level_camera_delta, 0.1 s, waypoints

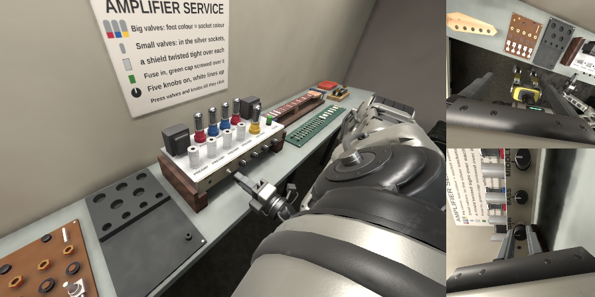R 51 409 368, -68 0 74, 19 97 18, 24. L -351 -82 22, 0 100 0, 67 0 74, 110. Base. Head -48 38. Camera 497, 0 61 79, 100 0 0

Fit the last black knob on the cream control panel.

R493500507499500500476 L500500500 B500500501 E503499
